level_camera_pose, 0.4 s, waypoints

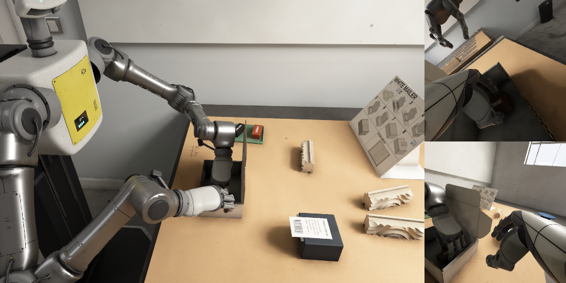R -9 633 610, 19 85 49, 96 -27 11, 43, tips 14 22 134, 25 80 136, 7 80 135, -11 81 131. L 6 776 789, 0 100 0, 8 0 100, 33, tips 14 -26 134, 25 -74 135, 6 -76 135, -11 -77 131. Base. Camera 805, -1 56 83, 100 2 0
R498658403519585549596473511043t500500500i500500500m500500500r500500500 L501694447500600500508500600033t500500500i500500500m500500500r500500500 B500500500

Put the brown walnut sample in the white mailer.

R498658403519585548596473511043m500500501r500499500 L501694447500600500508500600037t500502499i500499500m500498500r500498500 B501500500
